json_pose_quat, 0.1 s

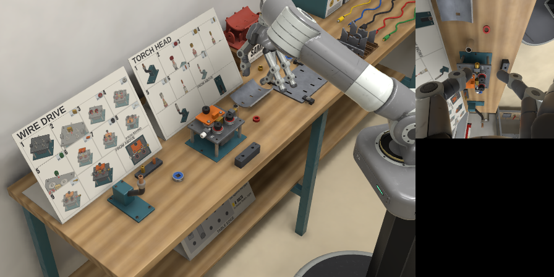R 311 -480 1067, 21 14 -97, -56 83 0, 45, tips 0 -35 176, 30 125 157, 0 33 178, -30 124 157. Base. Camera 878 988 2221, -20 -71 -68, -96 26 0
{"arm": {"position": [0.311, -0.480, 1.067], "rotation": [0.123, -0.292, 0.948, 0.038], "gripper": 0.045, "thumb": [0.000, -0.035, 0.176], "index": [0.030, 0.125, 0.157], "middle": [0.000, 0.033, 0.178], "ring": [-0.030, 0.124, 0.157]}, "base": [0.000, 0.000, 0.000]}

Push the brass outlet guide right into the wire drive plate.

{"done": true}
